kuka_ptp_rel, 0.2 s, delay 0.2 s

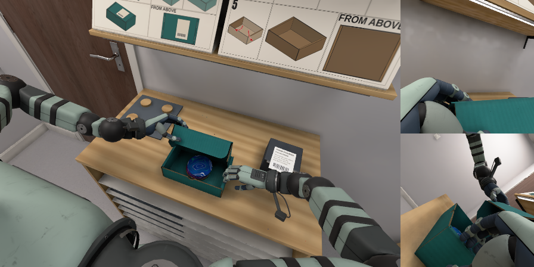R joints 85 72 64 94 22 -57 -139, 400 -246 64, 1 52 -86, -1 86 52, 36, tips 12 15 105, 18 63 105, 3 65 105, -10 65 102. L joints 79 43 70 126 -15 35 -39, 450 -48 170, 6 -90 -43, -99 -1 -13, 36, tips 14 -15 104, 17 -64 105, 4 -64 105, -10 -65 102. Torso joints 784. Base. Camera 80 -249 645, 62 23 -75, 37 -93 2

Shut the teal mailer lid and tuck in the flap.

R: GRIP(21.1)
R: SET_middle({middle_x 0.0, middle_y -1.0, middle_z 0.1})
L: PTP_REL {A1 -5.54, A2 -1.46, A3 -1.58, A4 0.03, A5 -10.85, A6 -2.30, A7 -15.52}
L: GRIP(35.5)
